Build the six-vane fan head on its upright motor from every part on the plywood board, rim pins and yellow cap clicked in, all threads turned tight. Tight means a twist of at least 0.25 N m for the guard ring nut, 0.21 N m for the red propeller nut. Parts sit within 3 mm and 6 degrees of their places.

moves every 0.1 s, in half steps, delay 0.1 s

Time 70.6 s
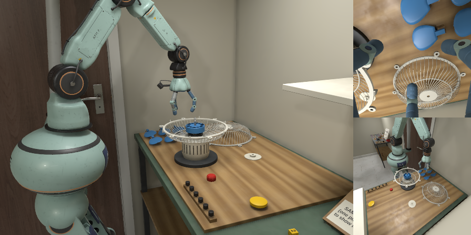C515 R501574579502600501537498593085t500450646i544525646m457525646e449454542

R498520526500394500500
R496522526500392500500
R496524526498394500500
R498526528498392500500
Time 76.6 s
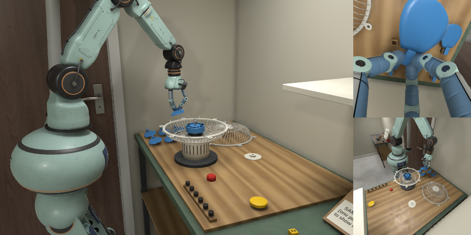C515 R493568580500600498400500509005t500480646i505503647m495502646e442449540

R505458385496542500500
R521480380496540502500
R530496378494538502500
R537508379494538500500
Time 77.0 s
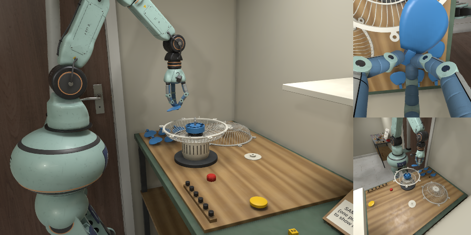C515 R496562555498600497408500538005t500480646i505503647m495502646e438444528

R539514381496536500500
R541516381496534498500
R539518387494532498500
R531522412494526498500
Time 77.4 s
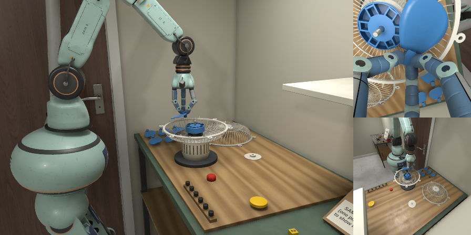C515 R504565530497600495420501561005t500480646i505503647m495502646e443445521

R520524441496516500500
R510516471498508500500
hold
hold
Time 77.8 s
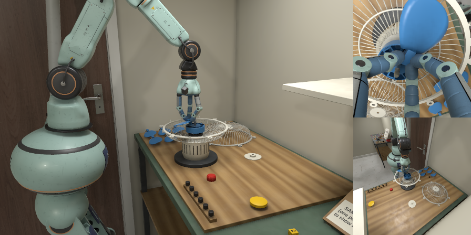C515 R507568522497600494426502567005t500480646i505503647m495502646e447447519

hold
R500502500t500519490i474486479m524487481
R500506500502500502500t500520490i473485478m525486480
R500510500
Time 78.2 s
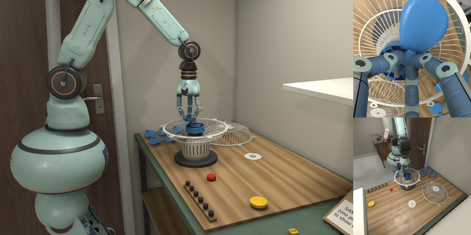C515 R507568522496600494426501567005t500480646i505503647m495502646e447447519

R502510500
R500510500
R500512500
R500512500
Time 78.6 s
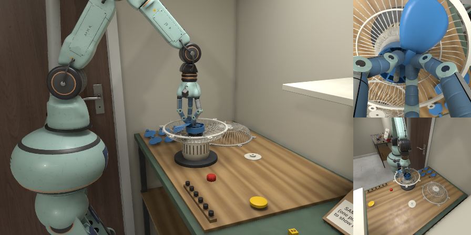C515 R507571522496600495426501567005t500480646i505503647m495502646e449448519

R500512500
R500514500
hold
R500500500
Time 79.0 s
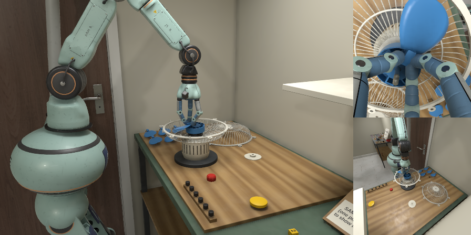C515 R507572522496600495426501567005t500480646i505503647m495502646e449449519

hold
hold
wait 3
Rt500505497i486492490m511494492
R500500500500500502500t500490500i504502500m497503501
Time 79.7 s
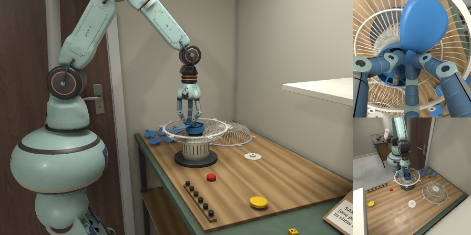C515 R507572522496600495426501567005t500480646i505503647m495502646e449449519

Rt500491499
Rt500491498
Rt500497500
Rt500501501i500501500m499500500
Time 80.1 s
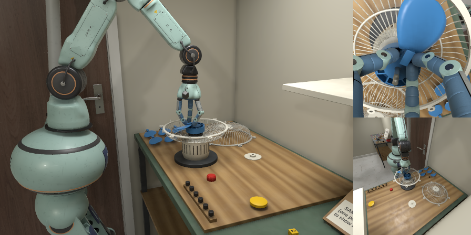C515 R507572522495600495426500567016t500470644i509504647m492505647e450449519

Rt500504502
hold
hold
hold
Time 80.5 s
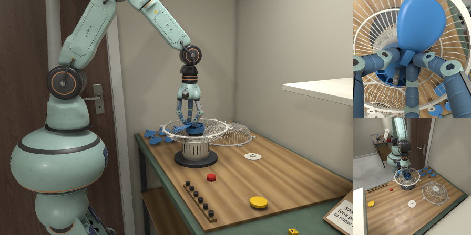C515 R507572522495600495426500567015t500474646i508505647m492505647e449449519

hold
R500492500
R500482500502498500500
R494474502514496503500
R490474503524496506500
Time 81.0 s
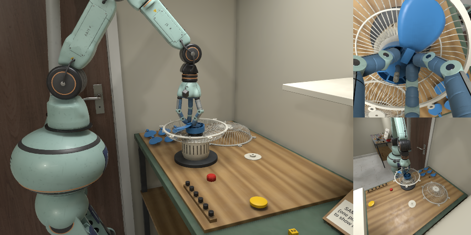C515 R507569523495600497425499566015t500474646i508505647m492505647e447447518

R490484505518496505500
R492498506
R496510504
R500518500
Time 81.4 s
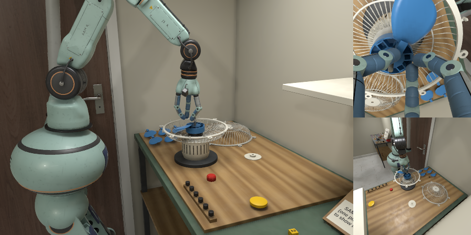C515 R505567524492599507424490564015t500474646i508505647m492505647e447447516

R500524498
R500526498
R496528498t500498501
R494530498t500498502
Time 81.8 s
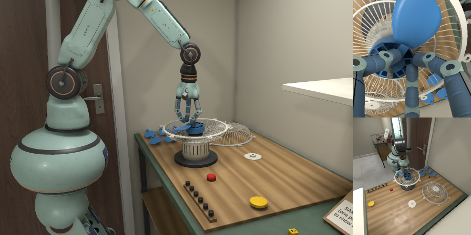C515 R506570523493600507424491564013t500476645i508505647m492505647e449448516

R494526500t500496504
Rt500494505
Rt500491506
Rt500487506
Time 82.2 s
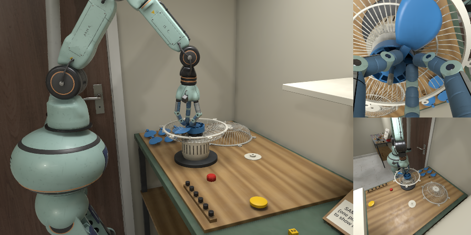C515 R506572523494600506423492564012t500478645i508505647m492505647e449448516

R494516502t500485506
R494504504502506506500t500482505
R495488508502510506500t500482504
R493474516502504504500t500485501
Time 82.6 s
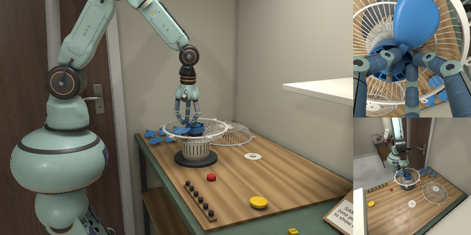C515 R505571524494600506425491566017t500470649i508505647m492505647e448448517

R492460529502494500500t500501497
R478462562500478498500t500510497
R466472594500464496500t500512498
R461486613502456496500t500509499
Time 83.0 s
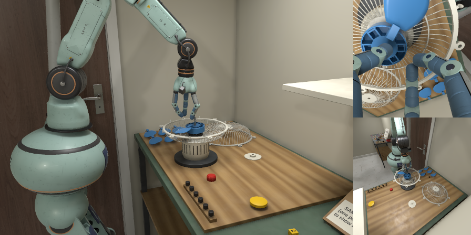C515 R501564533494600506419491558019t500467648i508505647m492505647e440444521

R459500617502454496500t500505499
R459524615500452494500
R461550611500450494500
R464570600502450496500
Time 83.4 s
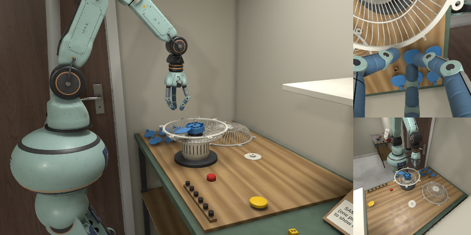C515 R493566558496600503404496527015t500473647i508505647m492505647e439445530

R466584592500452496500
R469594584500454496500
R471598580500456496500
R473598574500460496500
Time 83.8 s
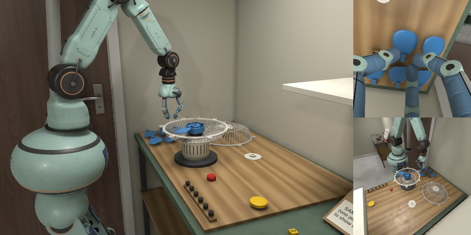C515 R486584577498600501400498491015t500473647i508505647m492505647e447455546

R476592564500464496500
R485582543502476498500
R493564518502490500500
R498536504
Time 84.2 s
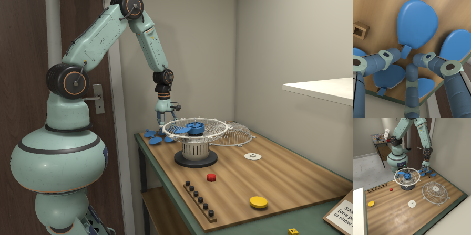C515 R481602589500600500405500470015t500473647i508505647m492505647e453466558

R500512500
hold
hold
Rt500506500i496497500m504498500
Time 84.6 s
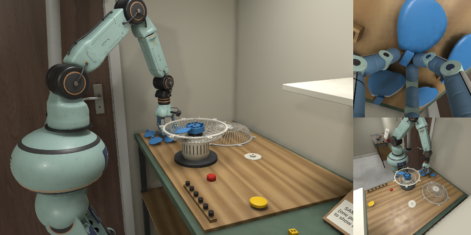C515 R481605589500600500405500469015t500473647i508505647m492505647e454467559

hold
Rt500506500i496497500m505498500
Rt500503499i496498498m504498498
R500500500t500509496i488494492m512494492
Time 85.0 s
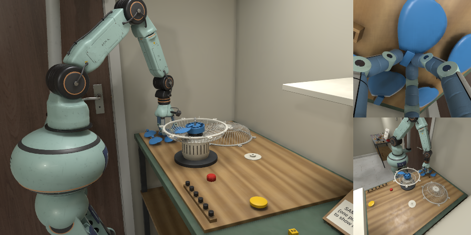C515 R481605589500600501405500469009t500478647i507503648m493504648e454467558

R500498500t500515493i481490486m518490486
Rt500516492i479489484m521488484
R500494500t500517492
R500474500500506500500i479489485
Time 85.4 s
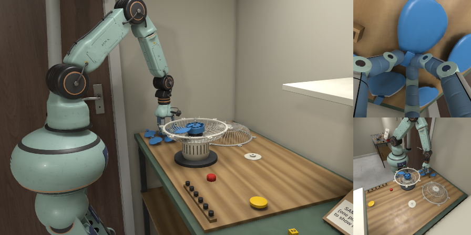C515 R481605589500600501405500469006t500479646i505503646m495504647e454467558

R500450498500518500500t500516493
R503424490500544500500
R511402479498568502500
R519396457498580504500
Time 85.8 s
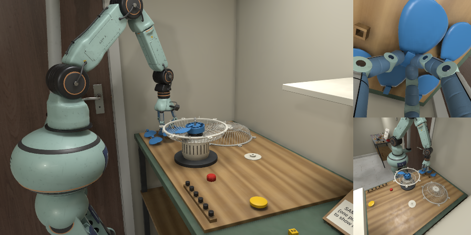C515 R482593588500600501400500492005t500480646i505503646m495503646e447457551

R528402434498586504500
R535410420496588504500
R539420413496586504500
R542432405496588502500
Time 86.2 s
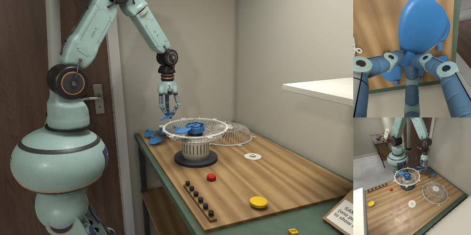C515 R488572574497600501415497553005t500480646i505503646m495503646e441447536

R546446399494588502500
R549468393494588504500
R551490387494590504500
R549510387492586502500
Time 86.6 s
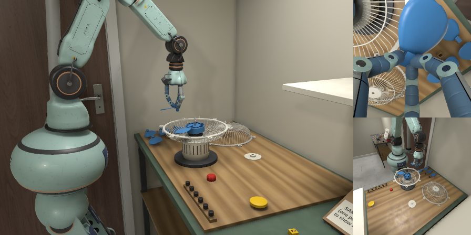C515 R498562551495600501466497594005t500480646i505503646m495503646e440444525

R546522395492578502500
R535528422494558502500
R523528448496538500500
R510518475498518500500
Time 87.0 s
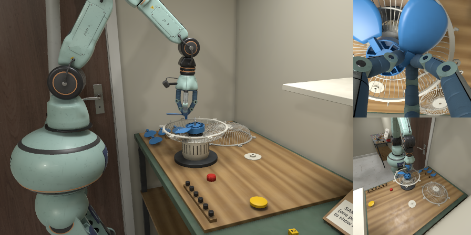C515 R506567532493600501517500599005t500480646i505503646m495503646e447448520

hold
R500502498498500498500
R500500500
hold
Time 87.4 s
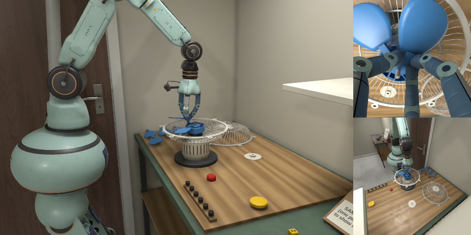C515 R507568530494600500522501598005t500480646i505503646m495503646e448448520

hold
hold
R500502500502498498500t500519490i475486480m525486480
R498506500508496496500t500520489i474486479m526486479
R496508500508498496500
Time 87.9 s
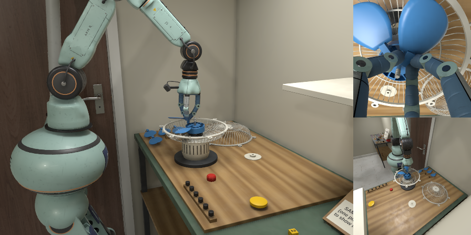C515 R507568530495600501521500598005t500480646i505502646m495503646e447448520

R498510500504500496500
R500512500t500520490
R500512500i474485479
R498512500
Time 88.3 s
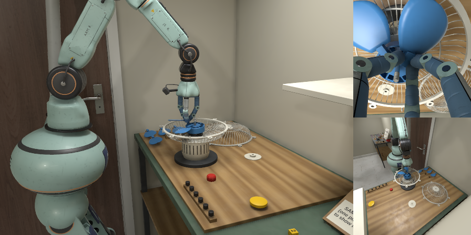C515 R507571530497600504520497598005t500481646i505503646m495503646e448448520

R498512500
R500514500m525485479
hold
R502500500
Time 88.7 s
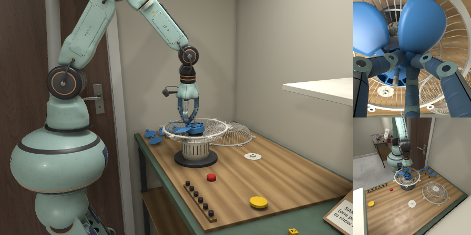C515 R507572530497600504520497598004t500481646i505503646m495503646e449448520

hold
hold
hold
hold
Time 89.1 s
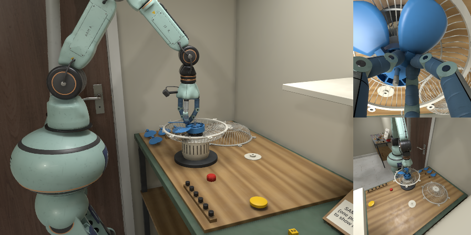C515 R507572530497600504520497598005t500480646i505502646m495503646e449448520

hold
Rt500516492i477487482m522487483
Rt500490500i503502501m496502501
Rt500491499
Rt500492498i503503500
Rt500496500
